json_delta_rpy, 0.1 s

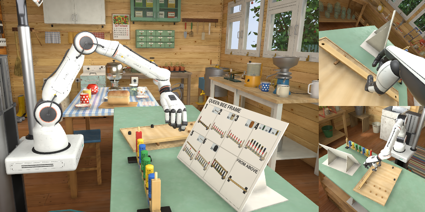R 667 -19 70, 1 -4 -100, 27 -96 4, 21, tips 24 36 155, 24 96 156, 9 62 105, -14 57 94, -31 56 84. Base. Camera 386 -1229 486, 15 96 -23, 99 -15 1

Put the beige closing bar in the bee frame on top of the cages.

{"arm": {"position": {"x": 3.2, "y": 2.7, "z": -5.3}, "rotation": {"roll": -0.2, "pitch": 0.1, "yaw": -1.5}}}
